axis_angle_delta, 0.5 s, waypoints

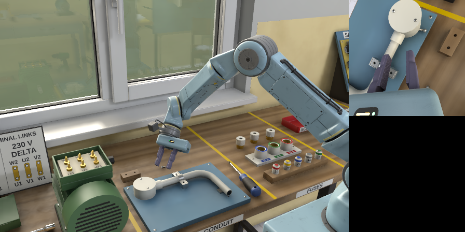R 488 376 76, -43 59 -68, 81 59 -1, 29. Base. Camera -311 760 651, 80 -43 -42, -47 -88 1

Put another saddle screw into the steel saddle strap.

position: 3.0 6.3 -0.9; rotation: 0.01 0.00 1.00 36.0
